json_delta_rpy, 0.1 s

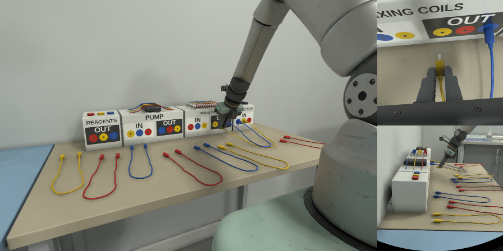R 672 -199 841, 49 -1 -87, -2 -100 0, 12. Camera -57 322 1072, 87 -42 -25, -44 -90 1

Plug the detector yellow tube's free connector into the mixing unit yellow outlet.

{"arm": {"position": {"x": 11.1, "y": -4.6, "z": -0.1}, "rotation": {"roll": 0.4, "pitch": 0.3, "yaw": 0.9}, "grip": 0.00}}
